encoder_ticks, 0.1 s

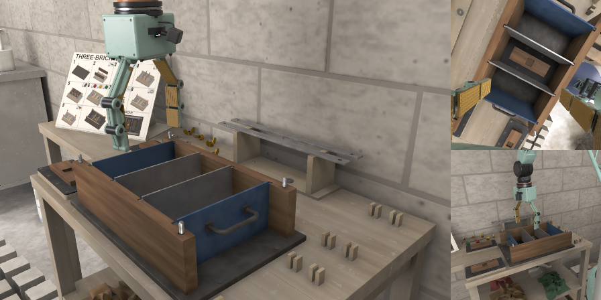R joints -5 25 124 0 31 81, 627 48 187, 0 0 -100, -97 -25 0, 159. Torso joints 159. Base. Camera 163 -611 448, 68 65 -35, 69 -73 -2
1994,2336,3455,2042,2401,2968,159,159,0,0,2048

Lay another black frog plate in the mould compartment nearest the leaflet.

1936,2338,3459,2054,2393,2891,160,159,0,0,2048
